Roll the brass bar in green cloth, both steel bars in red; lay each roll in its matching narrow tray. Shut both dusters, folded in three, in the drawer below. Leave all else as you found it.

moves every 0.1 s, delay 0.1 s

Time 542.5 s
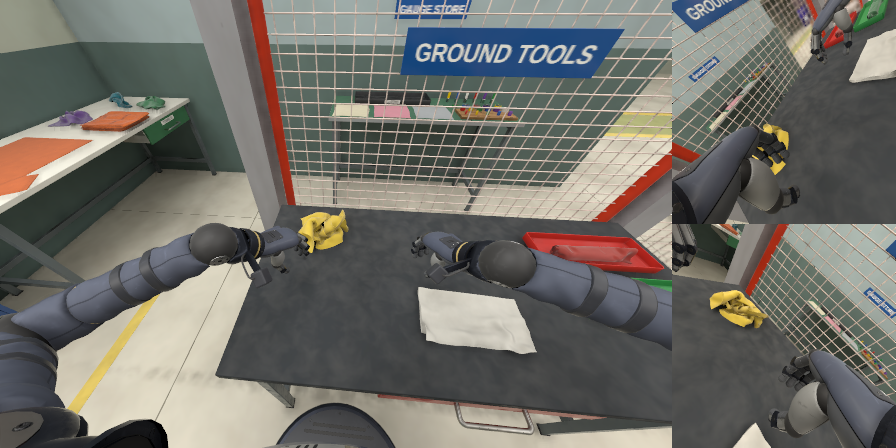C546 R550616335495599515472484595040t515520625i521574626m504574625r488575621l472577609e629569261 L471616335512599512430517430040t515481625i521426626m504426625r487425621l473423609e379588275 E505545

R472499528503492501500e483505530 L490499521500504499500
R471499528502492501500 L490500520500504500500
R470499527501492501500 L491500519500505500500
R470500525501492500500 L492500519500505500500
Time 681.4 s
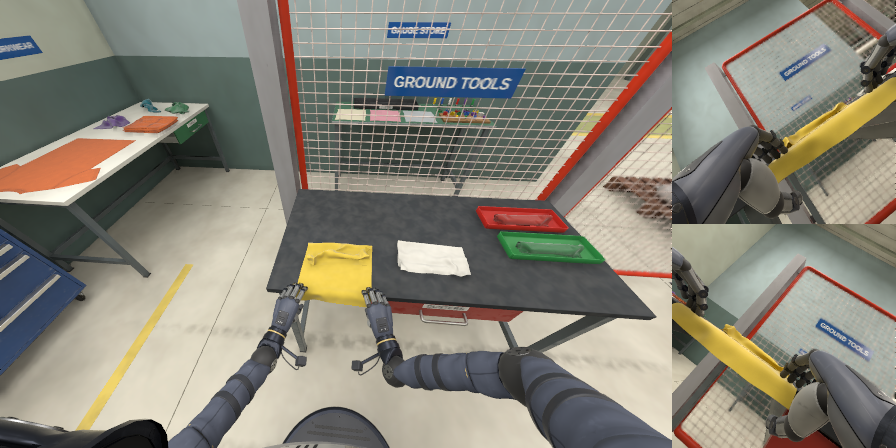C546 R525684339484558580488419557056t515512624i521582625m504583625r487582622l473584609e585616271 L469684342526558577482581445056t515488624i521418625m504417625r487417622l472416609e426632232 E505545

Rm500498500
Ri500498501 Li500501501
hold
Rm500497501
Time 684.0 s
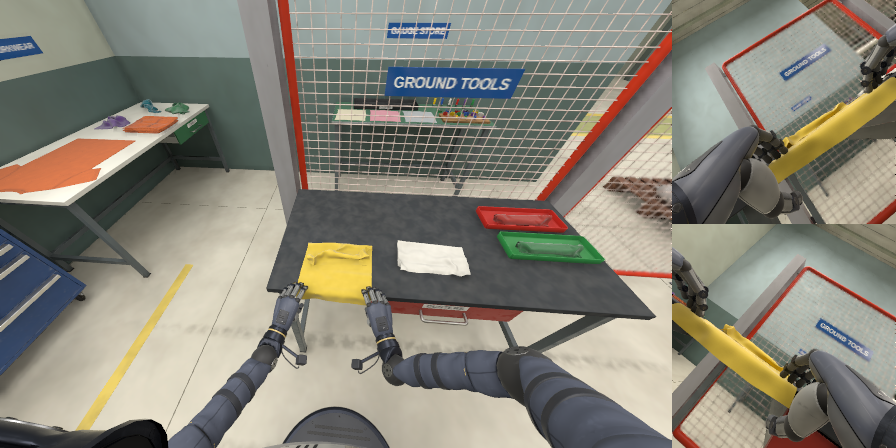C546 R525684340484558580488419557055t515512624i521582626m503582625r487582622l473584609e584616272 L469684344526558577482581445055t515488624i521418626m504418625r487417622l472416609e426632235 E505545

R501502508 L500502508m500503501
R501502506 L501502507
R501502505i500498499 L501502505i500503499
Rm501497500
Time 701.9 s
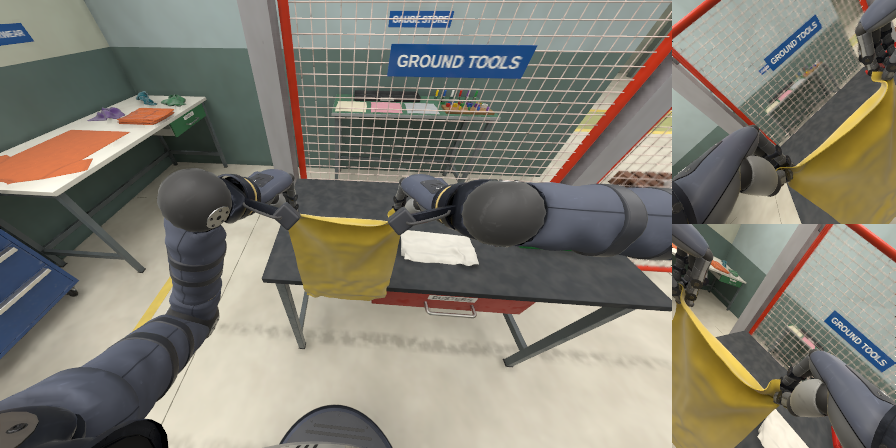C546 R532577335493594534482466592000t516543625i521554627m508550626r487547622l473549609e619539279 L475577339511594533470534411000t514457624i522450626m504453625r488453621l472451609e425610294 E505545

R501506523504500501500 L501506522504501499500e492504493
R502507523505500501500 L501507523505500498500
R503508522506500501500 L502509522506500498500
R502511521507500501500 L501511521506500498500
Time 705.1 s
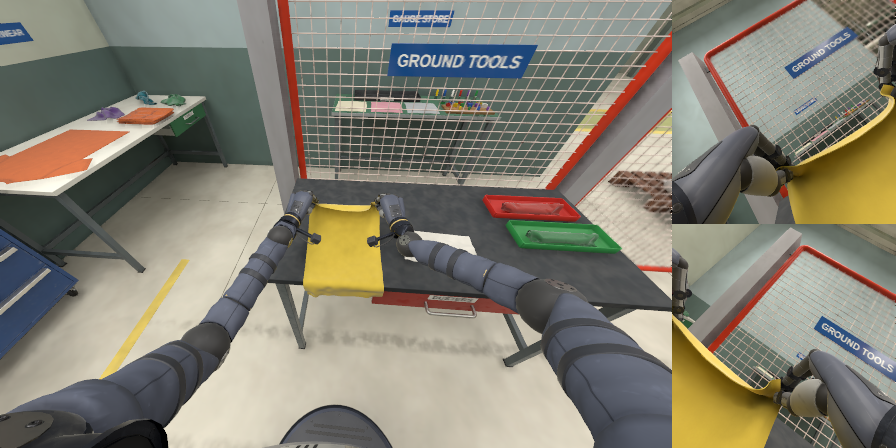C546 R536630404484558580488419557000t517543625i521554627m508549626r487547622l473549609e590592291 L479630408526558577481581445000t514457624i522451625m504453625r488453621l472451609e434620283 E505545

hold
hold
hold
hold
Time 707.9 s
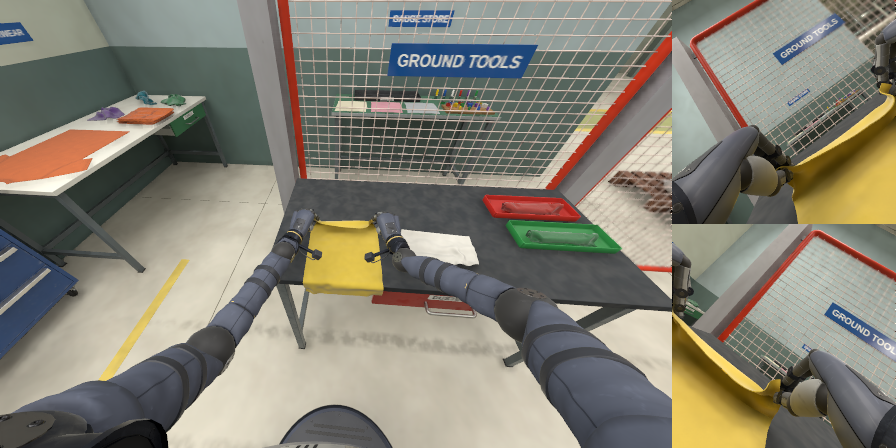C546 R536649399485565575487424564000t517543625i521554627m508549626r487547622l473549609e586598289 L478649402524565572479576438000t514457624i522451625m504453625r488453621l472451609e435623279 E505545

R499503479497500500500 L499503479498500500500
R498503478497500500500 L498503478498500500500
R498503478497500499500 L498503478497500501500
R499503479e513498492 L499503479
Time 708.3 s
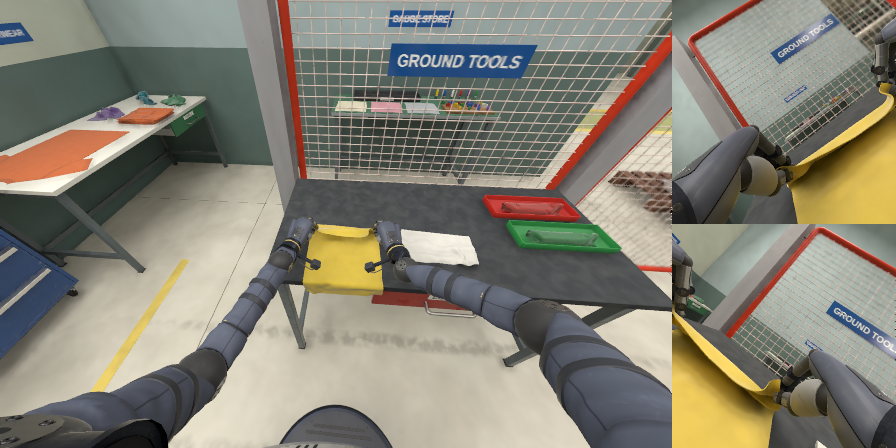C546 R535650390486568572487427567000t517543625i521554627m508549626r487547622l473549609e591599285 L478650393524568569478573436000t514457624i522451625m504453625r488453621l472451609e433626272 E505545

R499504479498499500500 L499503479498500501500
R499504479498499500500 L500504479
R499504479498500500500 L499505479498500500500
R499504480 L499505479
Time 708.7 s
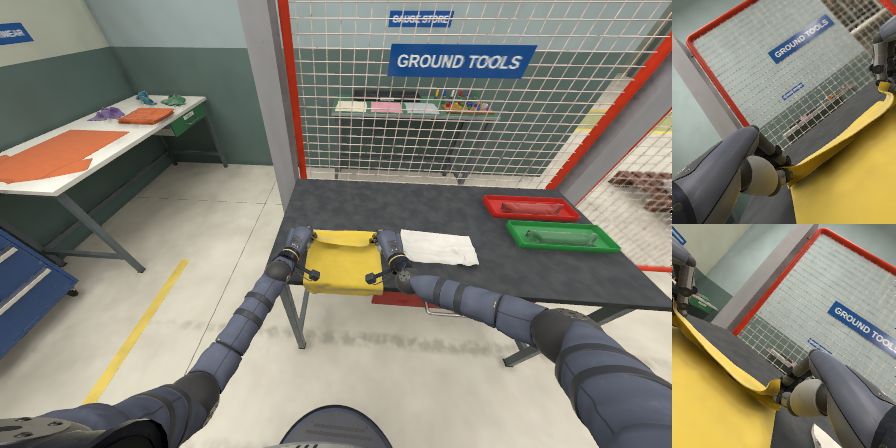C546 R535652379486571570486429569000t517543625i521554627m508549626r487547622l473549609e598600280 L478652383523570567478571433000t514457624i522451625m504453625r488453621l472451609e431630261 E505545

R498507480 L499507480
R499509481 L499508481
R499508485e504502495 L499508485
R499507490 L500507490
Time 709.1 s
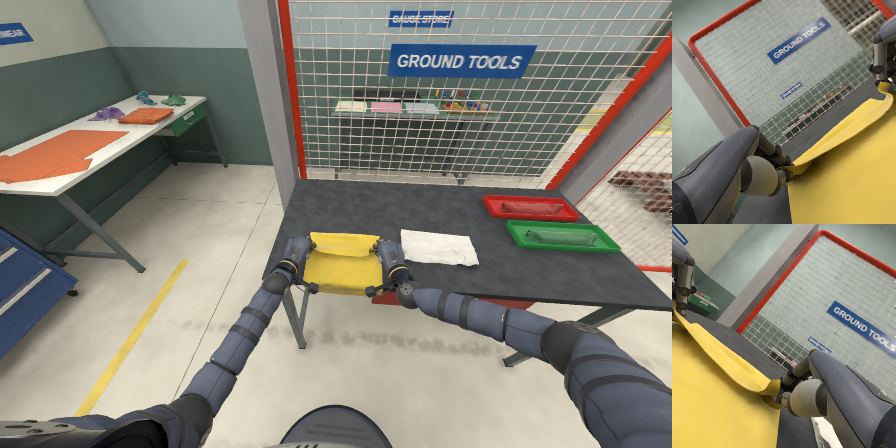C546 R535655372486571569486429569000t517543625i521554627m508549626r487547622l473549609e600601277 L477655375523571567478571433000t514457624i522450625m504453625r488453621l472451609e431632254 E505545

R500504495 L500505495
hold
hold
hold
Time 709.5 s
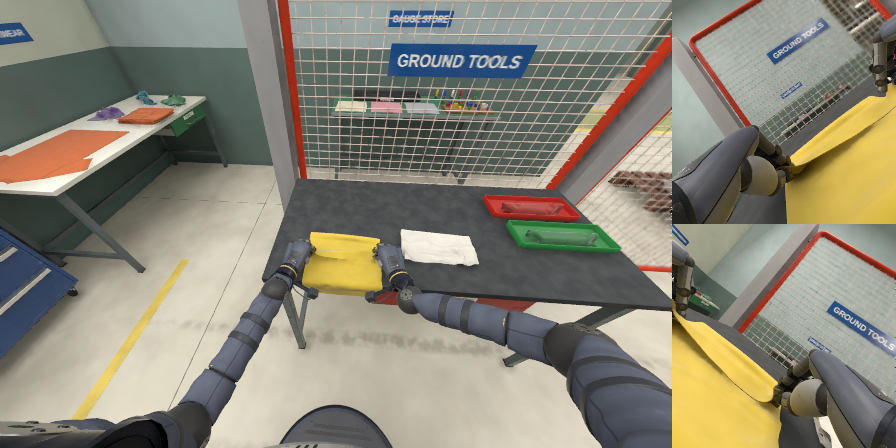C546 R535656370486571569486429569000t517543625i521554627m508549626r487547622l473549609e601602276 L477657373523571567478571433000t514457624i522450625m504453625r488453621l472451609e431632252 E505545

L500500500500500501500
hold
hold
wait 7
R500498500t503536481 L500497500
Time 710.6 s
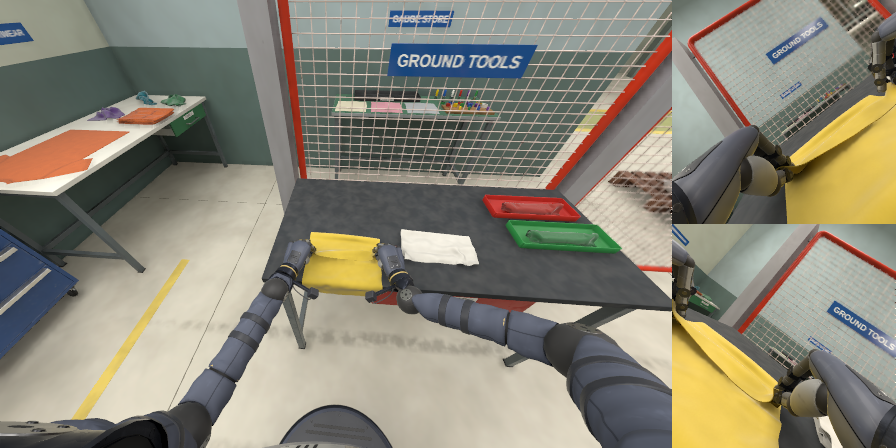C546 R535656370486571569486429569000t517543625i521554627m508549626r487547622l473549609e601602276 L477657373523571567477571433000t514457624i522450625m504453625r488453621l472451609e431632252 E505545

R500496501t502526487i499486494m497493495r500504500l499504501 L500495500t504477489i498512495m501503497r499496501l499496500
R500495501t500504496i500499497m497505498r500513500l498512501 L500495501t502498497i499497499m500490500r499486502l499489501
R500495500t499486499i500511499m497516499r500517501l499519501 L500496501t501514500i499486501m500484501r499483500l500483500
Rt498482500i499513499m499513500r500517500l500515500 L500497500t500518501i498483500m500480501r500487500l501482500
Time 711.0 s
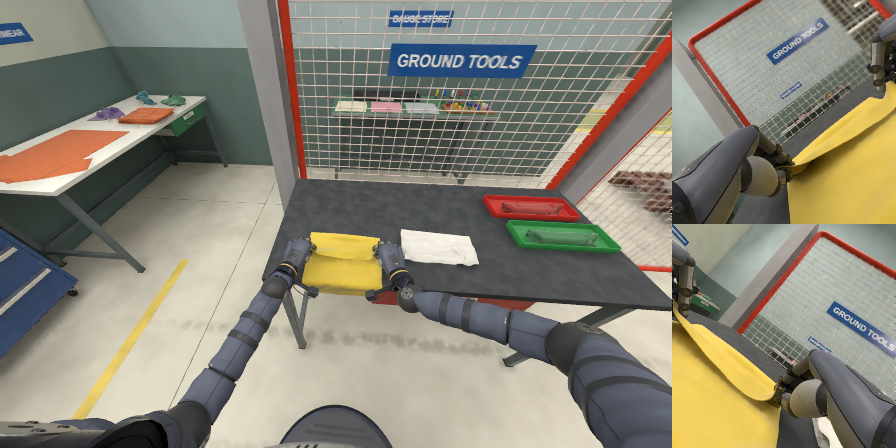C546 R534655370486571569486429569000t516543624i522556626m505552625r487554622l471556610e601601276 L477655374523571567477571433000t515456623i523448626m504449624r487445623l471445610e431632252 E505545

Rt498480500i499513499m499516500 Lt501521502i498482499m501483500r501493499l501489499
Rt499491501i500506500m499507500l501504499 Lt500510501i499492499m500492500r501494500l501494499
Rt500498500i500501500m500503500 Lt500502501i499499500m500499500
Lt500498500l500499500
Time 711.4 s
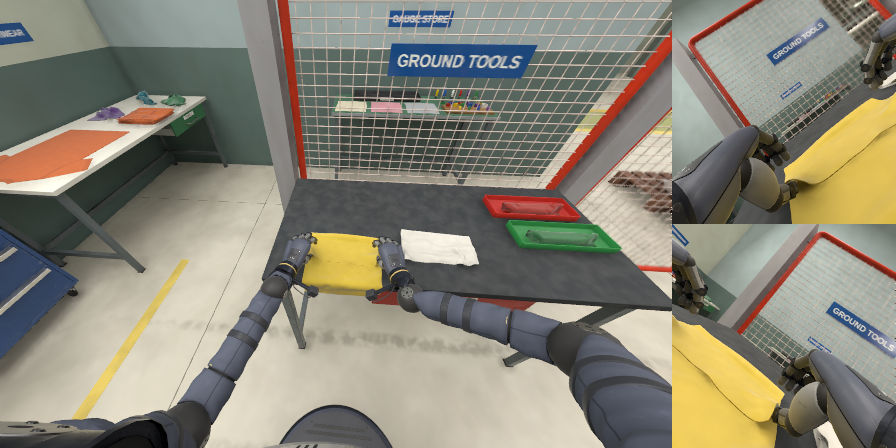C546 R535654370486571569486429569029t515525624i521569625m504568625r487568622l472569609e601601276 L477654374523571567477571433030t515476624i521431625m504431625r488433622l473430609e431632252 E505545

Ri500498500 Li500502500m500502500
R500499500t500501500i500499500
R500499499 L500500499
R500499495 L499500494
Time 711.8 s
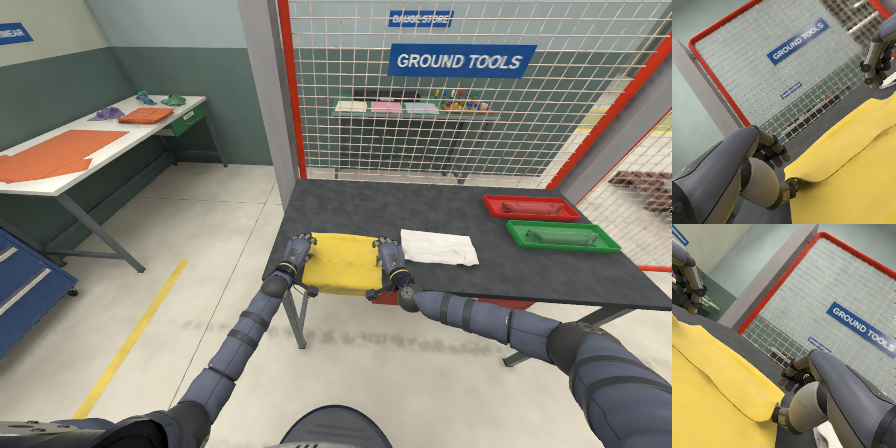C546 R535654370486571569486429569026t515526624i521567625m504567625r487568622l472570609e601601276 L477654374523571567477571433026t515474624i521433625m504432625r488432622l472430609e431632252 E505545

R500500489 L498499489
R500499485 L497498486
R500499483 L497498483
R500498482 L497497483
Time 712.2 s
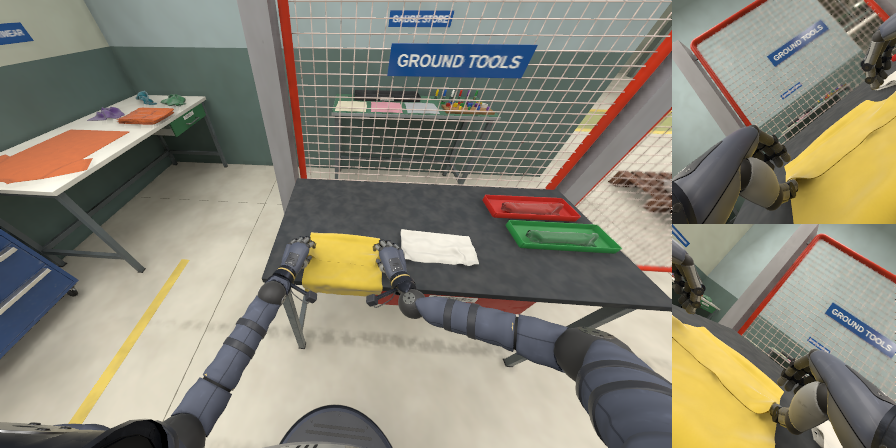C546 R535654365486571569486429569026t515526624i521567625m504567625r487568622l472570609e603601274 L476654369523571567477571433026t515474624i521433625m504433625r488432622l472430609e430633248 E505545

R499496483e508497494 L497496483
R499494484e507496496 L498495484
R498492484 L499493485
R499491485 L499491485501500499500
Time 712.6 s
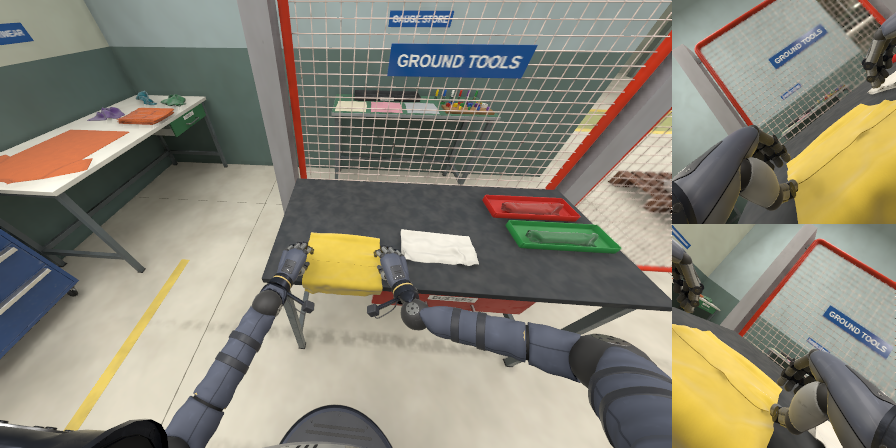C546 R534651356486571569486429569026t515526624i521567625m504567625r487568622l472570609e608600270 L475651360523571567477571433026t515474624i521433625m504433625r488432622l472430609e428633238 E505545

R499491486501500500500 L499490486
R499491489 L499491489
R500493493501500500500 L500493493501500500500
R500496497 L500497496
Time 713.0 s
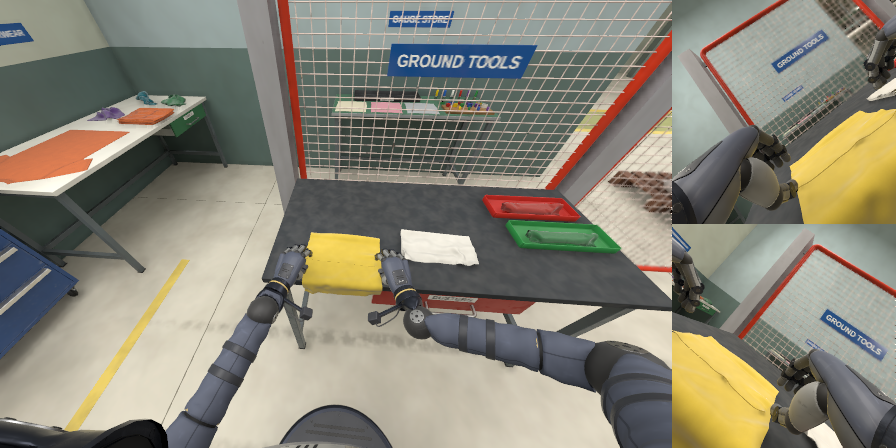C546 R534647352486570570486428568026t515526624i521567625m504567625r487568622l472570609e610599268 L475648355523570568478572434026t515474624i521433625m504433625r488432622l472430609e428633233 E505545

L500499499
hold
hold
R498500493501500500500t500494500i500506500m500506500r500506500l500506500 L500500493501500500500t500505500i500494500m500495500r500495500l500495500
R496501486502500501500t500486500i500514500m500514500r500514500l501511500 L501501486502500499500t500514500i500486500m500486500r500486500l500486500
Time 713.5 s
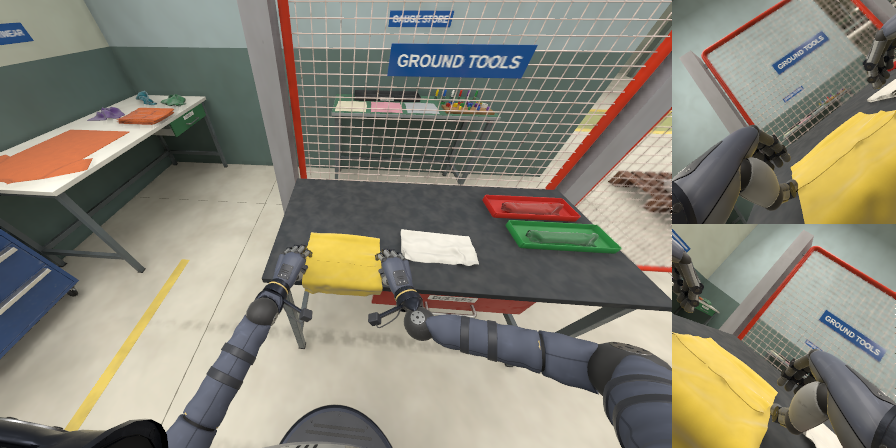C546 R534647351486570570486428568026t515526624i521567625m504567625r487568622l472570609e610599267 L475647355523570568478572434026t515474624i521433625m504433625r488432622l472430609e428633233 E505545

R495502481503500501500t500486500m500514500l500514500 L501501481503500499500t500514500
R494503479503500500500i500509500e500505494 L501502479503500499500i500491500
R494504479503500500500e499505494 L501504479503500499500
R495505481503500501500e498507492 L501506480503500499500m500499500
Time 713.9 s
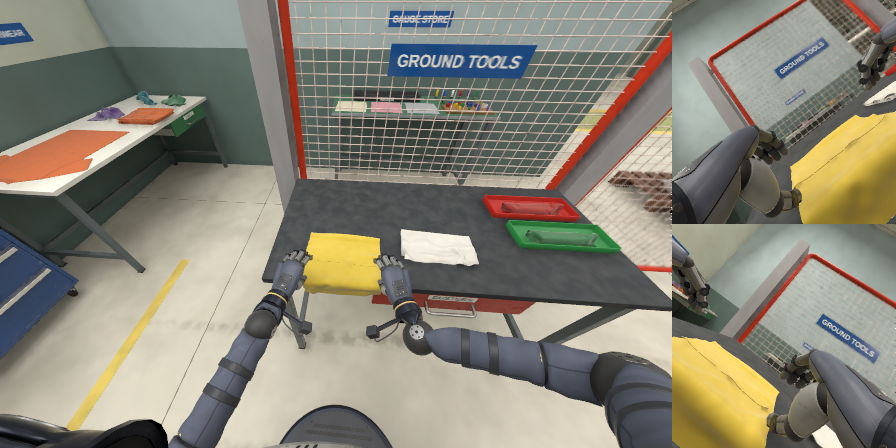C546 R531648343486566573487425565054t515512624i521581625m504582625r487581622l472584609e610602264 L475648346524566571479575437054t515488624i521419625m504419625r488418622l472416609e429631222 E505545

R495508480503500501500e498508491 L501508480503500499500
R495511480504500501500e496509492 L501511479503500499500
R497514483504500501500 L501514482503500499500
R497517487503500501500 L500517487503500499500
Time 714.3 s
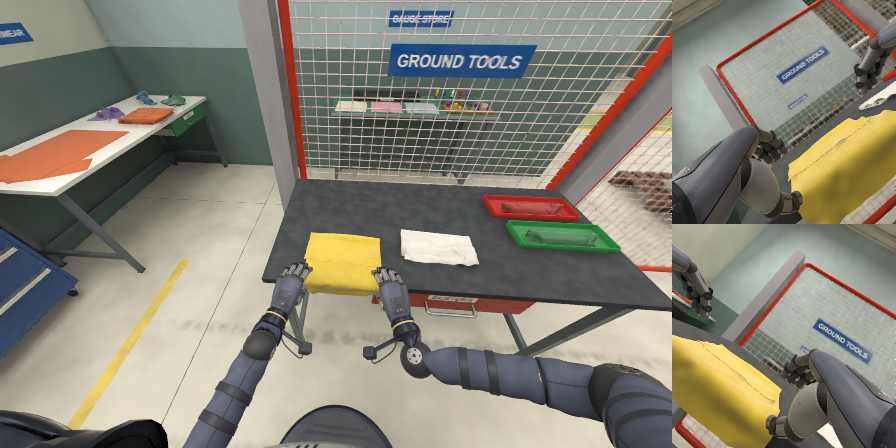C546 R530652334485562577488421561055t515512624i521582625m504582625r487582622l472584609e609606260 L476652337525562574480578441055t515489624i521418625m504418625r488418622l472416609e431630214 E505545

R498520492502500500500 L500520493502500499500
R500522498502500500500 L500522498502500499500
R500521502 L500521502
R500518505 L500518505
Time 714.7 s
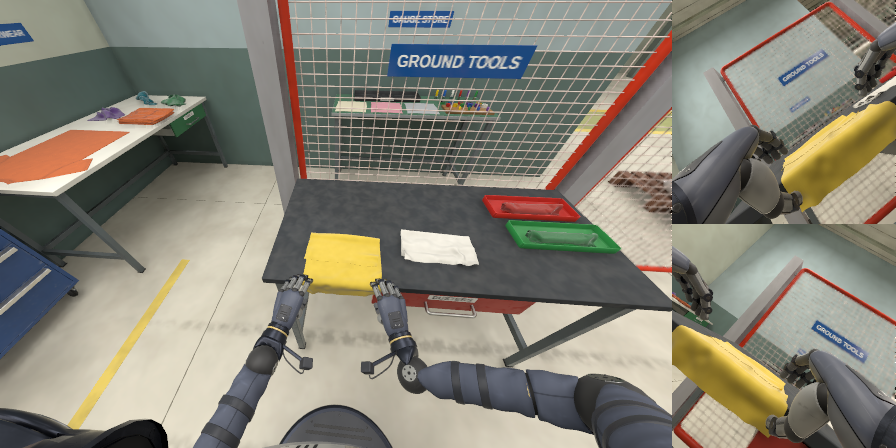C546 R529660331484559579488419558055t515512624i521582625m504582625r487582622l472584609e605610259 L476660335526559576481580444055t515489624i521418625m504418625r488418622l472416609e433630213 E505545

R500512508 L501513508
R501507510 L501508511
R501503508
L500500502
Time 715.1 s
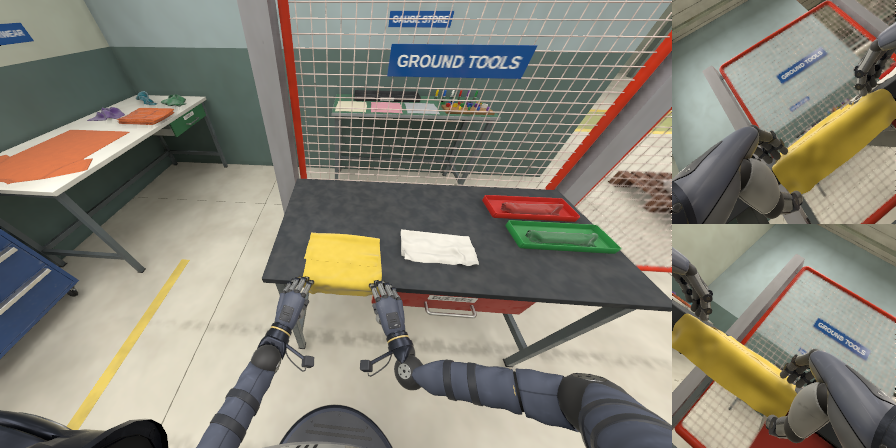C546 R529666335484559579488419558055t515512624i521582625m504582625r487582622l472584609e602612260 L476666338526559576481581444055t515489624i521418625m504418625r488418622l472416609e434631218 E505545

hold
R500500499
R500499499t500497500i500504500m500503500r500504500l500504500 L500499499t500504500i500496500m500496500r500496500l500496500
R499492495499500500500t500488500i500512500m500512500r500513500l501507499 L500492496t500512500i500488500m500487500r500487500l501491499
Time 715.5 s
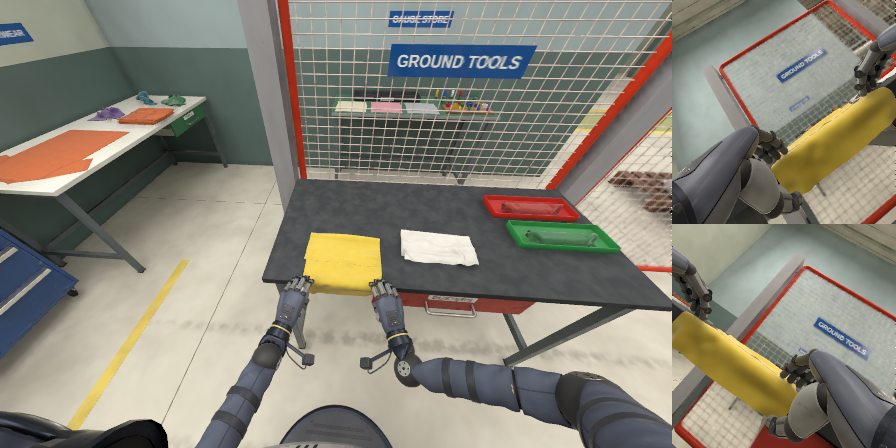C546 R529666336484559579488419558055t515512624i521582625m504582625r487582622l472584609e602612260 L476666339526559576481581444055t515489624i521418625m504418625r488418622l472416609e434631218 E505545

R499483492498500499500t500480500i500520500m500520500r500519500l501513496e511492500 L500483493498500501500t500517501i500480500m500480500r500483499l501486496
R500476494496500499500t500480499i500520499m500520500r501520500l500513495 L500476494495500502500t500519499i500483500m500480500r500482499l500487495
R500471499493500499500 L500471498493500502500t500513498i500490499l500491496
R500468508490500498500t501495499m500506500r500507499l499506497 L501468508491500503500i500495498r500494500l499493496
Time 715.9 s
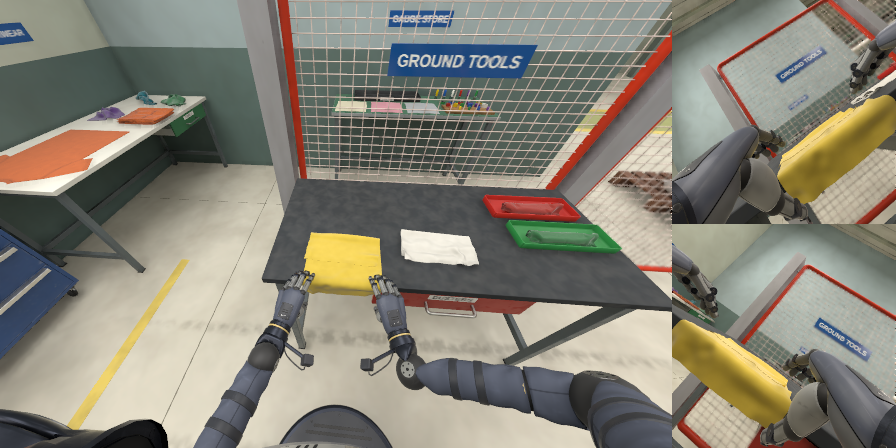C546 R529658333485563576488423562096t515491624i521604625m504603626r487603622l473599605e608607260 L476658336525564573479577440095t515508624i521398625m504397626r488399621l473401605e431630214 E505545

R499470515487500497500l499504498e513479513 L502470517488500504500r500496500
R499478519486500497500t500499500e507480518 L503478522486500504500i500497499m500499500
R499488521485500497500l500502499e502483519 L504489523485500504500
R500495524484501498500e498484522 L504495525485499505500l499496498e496505544
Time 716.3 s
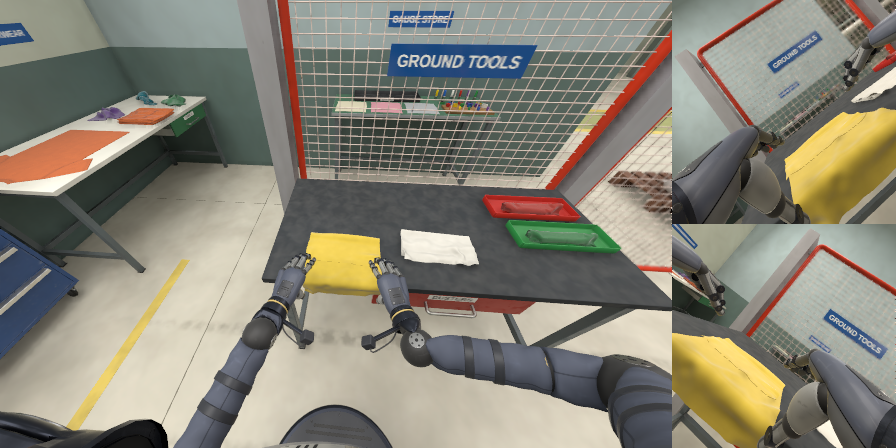C546 R529648338488576564485435574096t515488623i521604625m504606626r487607621l472604602e611600264 L477648342521576562476565428096t515512623i521397625m504394626r487394621l473399604e429631222 E505545

R500498526484501497500e494484525 L504498528485499505500e494503551
R500500528484502497500e492483527 L503500530485498505500e500500554
R500500529484502497500e489482528 L504500531484499505500e500495556
R500501529484501497500e488481527 L504501532484499505500e499490558
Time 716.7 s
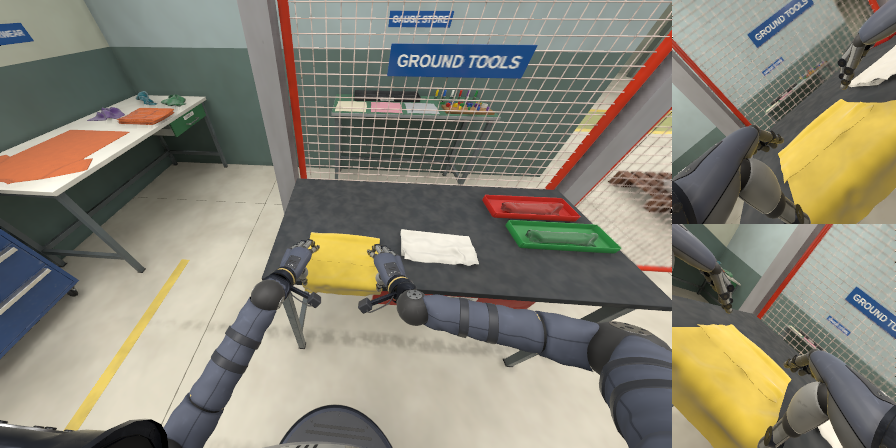C546 R529647349492589544484455588096t515488623i521604625m504606626r487607621l472605602e609593275 L478647354514589543473545415096t515512623i521394624m504394626r487393621l472396602e428633243 E505545

R500503529484501498500e486481527 L503503532485499505500e505488554
R501507529485502498500e482483526 L504507531486499504500e508486550
R501511529486501498500 L505511530486499504500e505481548
R501516526486501498500 L503516526487499504500e506482541
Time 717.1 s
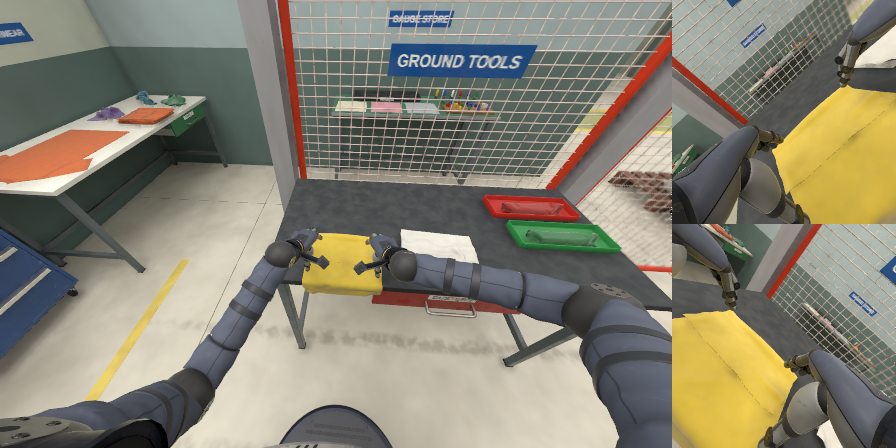C546 R529650363497598519485481597096t515488623i521604625m504606626r487607621l472605602e600584290 L480650368506598518472519406096t515512623i521394624m504394626r487393621l472395602e430625273 E505545

R501519521488501498500 L502519521489499503500e505483532
R500519512493501499500 L502519512493500502500e500487521
R500515504497500500500 L500515505497500501500e498494509
R500509499 L500509500
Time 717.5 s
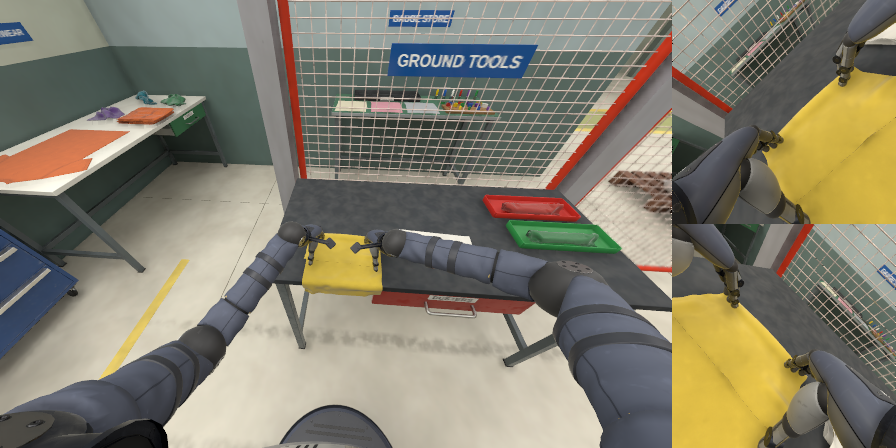C546 R530657370499600504485496599096t515488623i521604625m504606626r487607621l472605602e593583294 L481657375502600504473504404096t515512623i521394624m504394626r487393621l472395602e431620282 E505545

hold
R500501500
hold
hold
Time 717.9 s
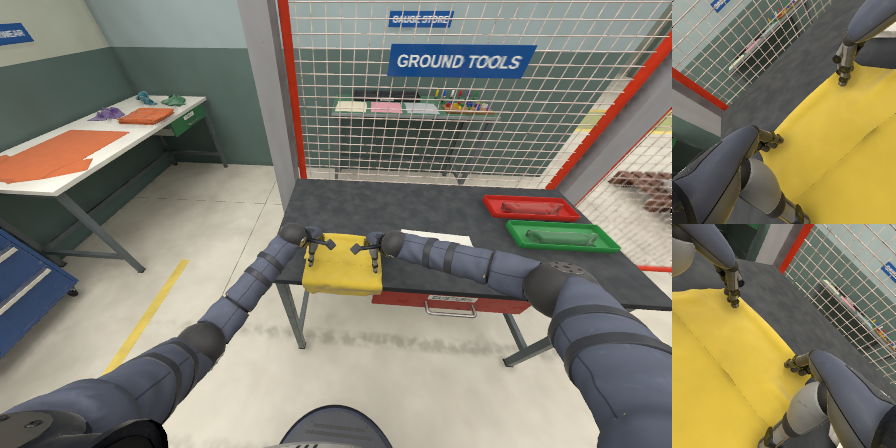C546 R530659370499600503485496599096t515488623i521604625m504606626r487607621l472605602e592584295 L481659376501600503473503404096t515512623i521394624m504394626r487393621l472395602e431620283 E505545

hold
hold
R501500502t501501500 L500500503t501500500
R501500505 L500500505
R500500507 L500500507
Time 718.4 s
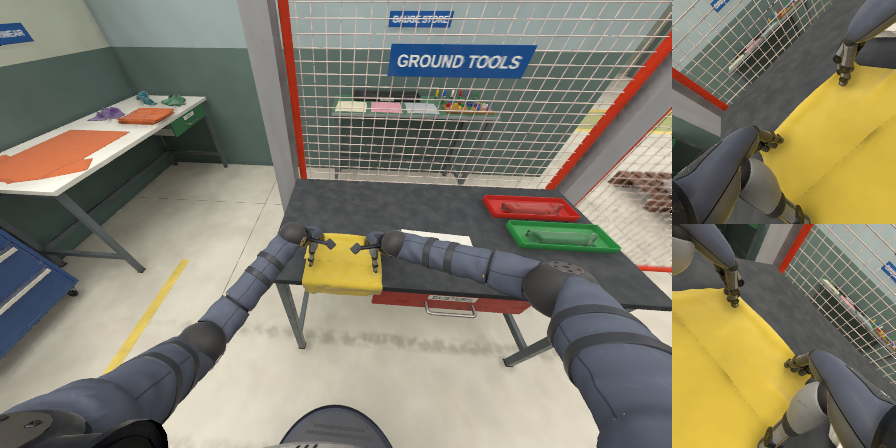C546 R530659371499600503485497599096t515487623i521604625m504606626r487607621l472605602e592584295 L481659377501600503473503404096t515513623i521394624m504394626r487393621l472395602e432619284 E505545

R500500508 L501500508
R500500508 L501501508t500499500
R501500508 L500500508e498493509
R501500508t499502501 L500500508t500498500e496492510
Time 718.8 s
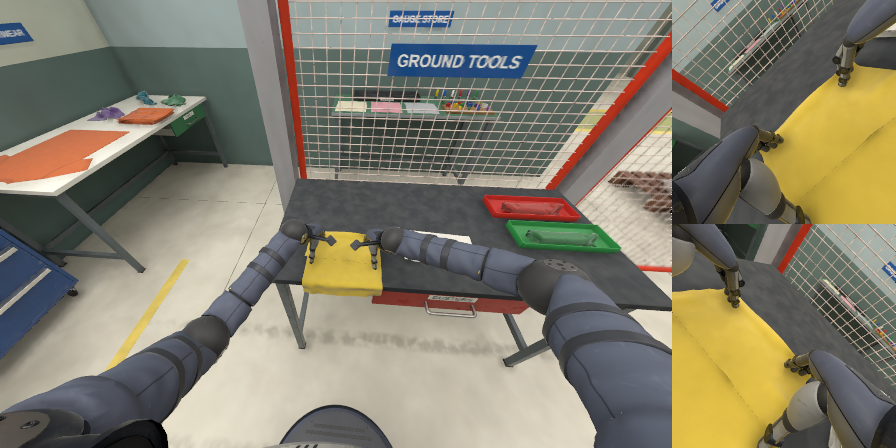C546 R530659374499600503485497599096t516487622i521604625m504606626r487607621l472605602e589584297 L481659380502600503473503404096t516513622i521394624m504394626r487393621l472395602e432617287 E505545

R500500509 L500501508e498493509
R500500508t499500500 L501500508e501494508
R501500508t500499499 L500500508
R501500506t500498499 L501500507
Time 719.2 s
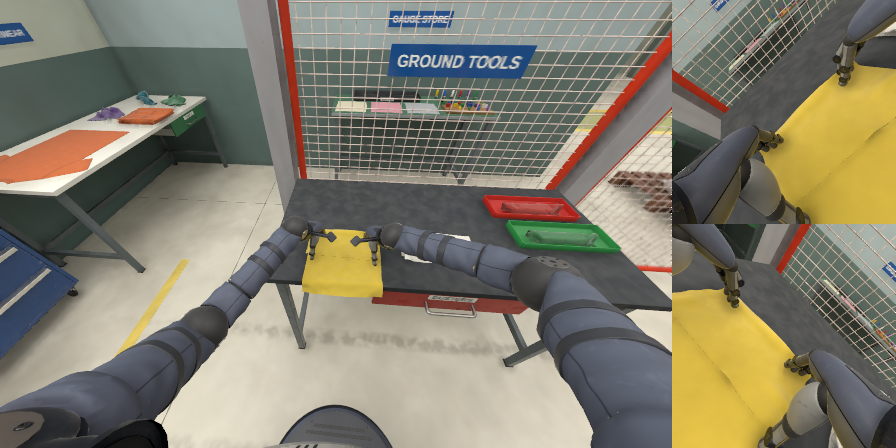C546 R530659378499600503485497599096t515488623i521604625m504606626r487607621l472605602e587583298 L481660384501600503473503404096t516512622i521394624m504394626r487393621l472395602e432614290 E505545

R500500505 L501501505t500499501
Rt500500501 L500500502t500498501
Lt500496501
hold
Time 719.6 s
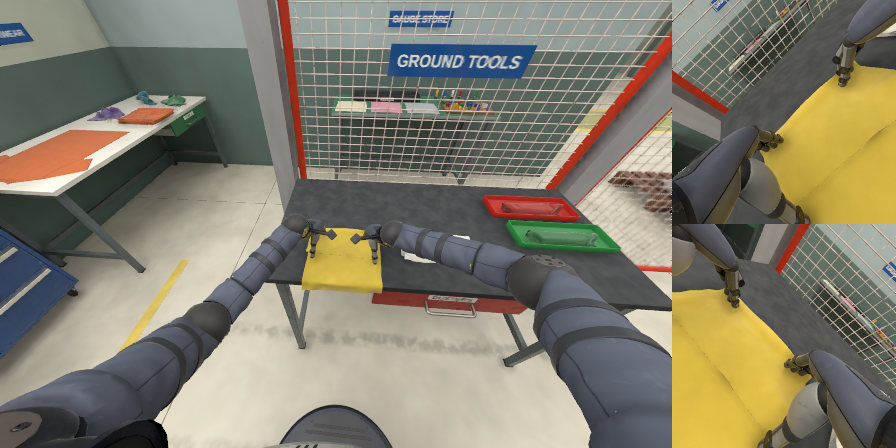C546 R530659379499600503485496599096t515487623i521604625m504606626r487607621l472605602e586583298 L481659385502600503473503404096t516511623i521394624m504394626r487393621l472395602e433614291 E505545

Lt500496501
Lt500498500
hold
hold
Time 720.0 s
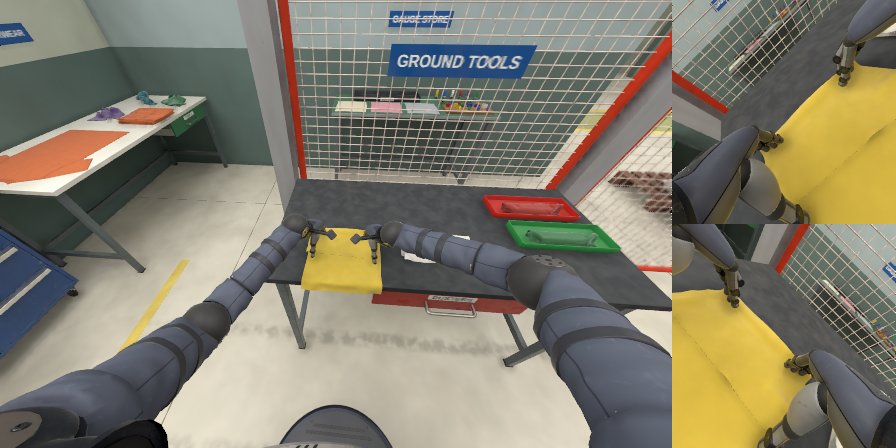C546 R530659379499600504485496599096t515487623i521604625m504606626r487607621l472605602e586583298 L481659385501600503473503404096t516509623i521394624m504394626r487393621l472395602e433614291 E505545

hold
hold
Rt500501500
hold
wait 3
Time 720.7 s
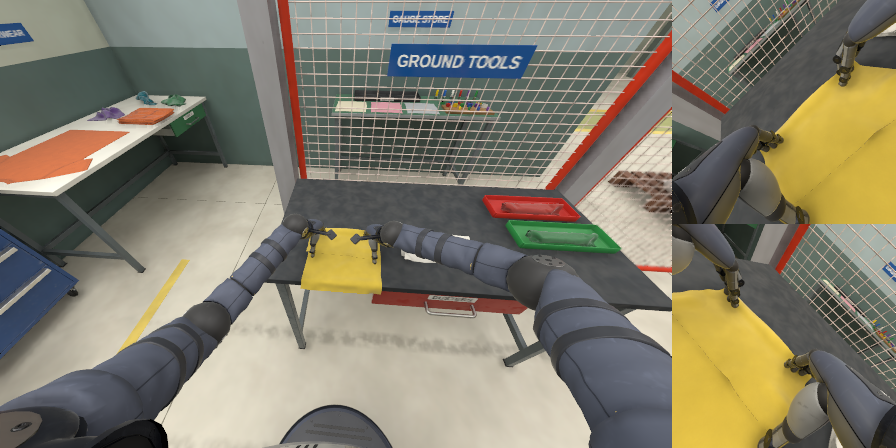C546 R530659379499600503485496599096t515488623i521604625m504606626r487607621l472605602e586583298 L481660385502600503473503404096t516509623i521394624m504394626r487393621l472395602e433614291 E505545

hold
hold
Lt500498501
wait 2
Lt500499500
hold
R500496499501500500500 L500496499502500500500
R500490498503500500500 L499490498504500499500
R501487498505500500500 L499487498504500499500t499502500
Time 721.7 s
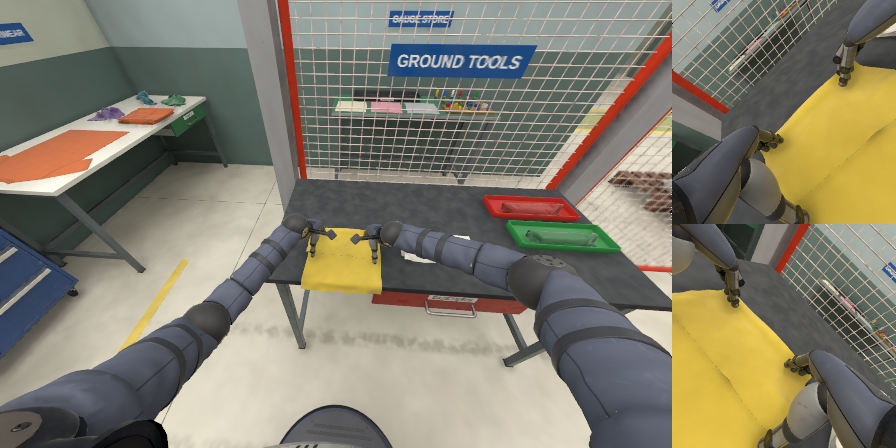C546 R530658379499600505485495599096t515488623i521604625m504606626r487607621l472605602e588583297 L481658385502600505473505404096t516508623i521394624m504394626r487393621l472395602e432615290 E505545

R500487497505500501500 L499487497504500499500t499504500
R500492498 L500492498503500499500
L500498500t500502500
hold
